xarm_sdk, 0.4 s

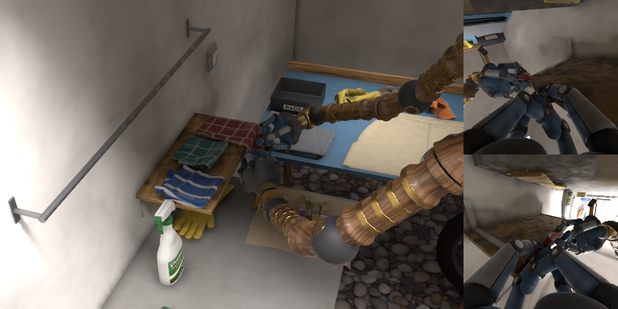R 726 -357 1070, 55 84 0, -64 42 64, 0, tips 0 -4 174, -26 0 109, 0 15 179, 16 0 140. L 721 -263 1081, 54 -84 0, 73 47 -50, 0, tips 0 8 177, -27 0 110, 0 -11 178, 15 0 140. Base. Camera 279 1205 2206, 27 -76 -59, -95 -32 -1
right.set_servo_cartesian([725.7, -357.2, 1070.4, 89.8, 50.0, 146.7])
right.set_gripper_position(0)
right.move_thumb(0.0, -3.6, 173.8)
right.move_index(-26.4, 0.0, 109.4)
right.move_middle(-0.2, 14.6, 179.4)
right.move_ring(16.5, 0.1, 140.5)
left.set_servo_cartesian([721.4, -263.0, 1081.3, -89.7, 59.8, -146.9])
left.set_gripper_position(0)
left.move_thumb(0.0, 8.2, 177.1)
left.move_index(-26.7, -0.1, 110.3)
left.move_middle(-0.2, -11.3, 177.6)
left.move_ring(15.2, 0.4, 139.8)
base.move(0.0, 0.0, 0.0)

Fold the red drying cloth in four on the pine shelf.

right.set_servo_cartesian([721.4, -358.6, 1071.1, 90.0, 48.9, 146.9])
right.move_thumb(0.0, 1.6, 170.1)
right.move_index(-26.1, 0.0, 113.4)
right.move_middle(-0.2, 3.0, 173.3)
right.move_ring(23.5, 0.1, 129.5)
left.set_servo_cartesian([717.0, -263.7, 1081.8, -90.3, 57.8, -147.5])
left.move_thumb(0.0, -1.6, 170.9)
left.move_index(-26.2, -0.2, 114.3)
left.move_middle(-0.3, -0.9, 171.9)
left.move_ring(21.2, 0.3, 129.4)
